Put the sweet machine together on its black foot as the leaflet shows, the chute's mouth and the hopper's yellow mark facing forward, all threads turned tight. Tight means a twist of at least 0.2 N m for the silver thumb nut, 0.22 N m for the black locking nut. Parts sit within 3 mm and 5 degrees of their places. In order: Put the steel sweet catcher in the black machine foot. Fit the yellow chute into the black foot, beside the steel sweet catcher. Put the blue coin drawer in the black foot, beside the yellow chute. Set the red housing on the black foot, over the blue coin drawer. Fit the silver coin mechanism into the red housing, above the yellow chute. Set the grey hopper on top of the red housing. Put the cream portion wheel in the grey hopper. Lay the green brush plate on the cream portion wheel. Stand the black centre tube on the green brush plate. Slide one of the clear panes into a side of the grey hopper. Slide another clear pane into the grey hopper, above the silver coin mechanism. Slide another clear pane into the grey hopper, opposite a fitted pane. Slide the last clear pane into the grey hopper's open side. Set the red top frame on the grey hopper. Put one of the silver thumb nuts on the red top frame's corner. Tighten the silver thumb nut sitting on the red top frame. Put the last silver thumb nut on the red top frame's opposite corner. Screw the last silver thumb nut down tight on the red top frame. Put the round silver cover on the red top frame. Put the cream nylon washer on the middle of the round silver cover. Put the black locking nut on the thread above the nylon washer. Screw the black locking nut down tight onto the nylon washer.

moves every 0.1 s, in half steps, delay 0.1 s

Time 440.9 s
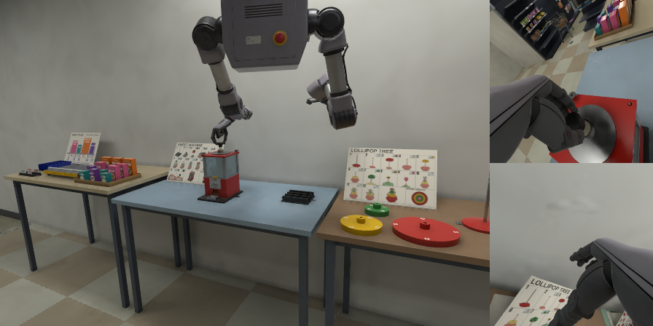C511 R622523637539592500572470562096t515488623i526605624m505606625r484606622l460602603e597516545 L460553667501600498595500531027t516475624i522433626m505433625r488457555l472460551e484501595

L498508500
L500498500
hold
hold
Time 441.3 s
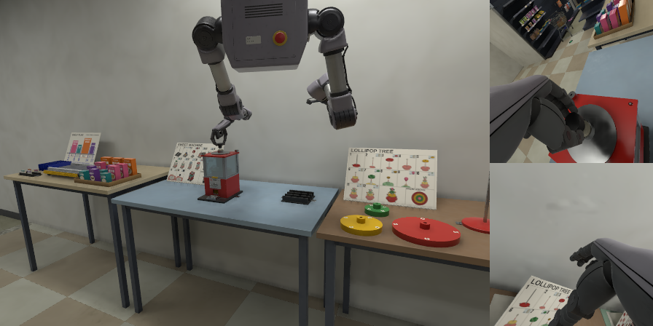C511 R622523637539592500572470562096t515488623i526605624m505606625r484606622l460602603e597516545 L460553667501600498595499531027t515475624i522433625m505432625r488457555l472460551e483501595

hold
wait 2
L500498500
L500496500
L500496500
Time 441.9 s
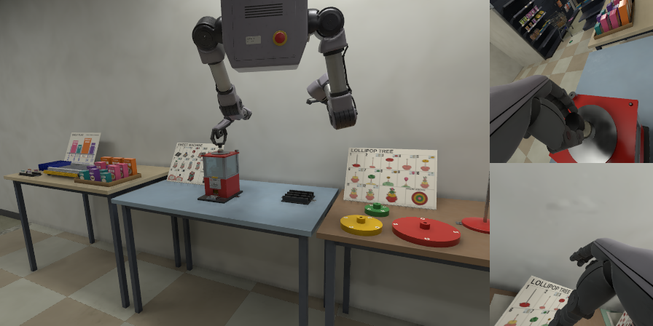C511 R622523637539592500572470562096t515488623i526605624m505606625r484606622l460602603e597516545 L460553667501600498595499531027t515475624i522433625m505432625r488457555l472460551e483501595

hold
hold
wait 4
L500502502498500502500
L501504504492500503500
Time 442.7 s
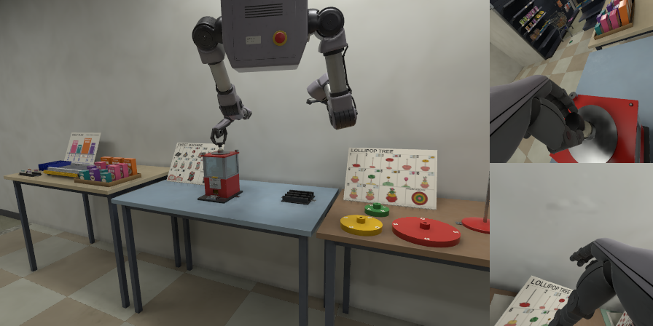C511 R622523637539592500572470562096t515488623i526605624m505606625r484606622l460602603e597516545 L460553667501600496595501531027t515475624i522433625m505432625r488457555l472460551e483501595

L503506504492498503500
L502508502
L500510498
L500512498t503481495
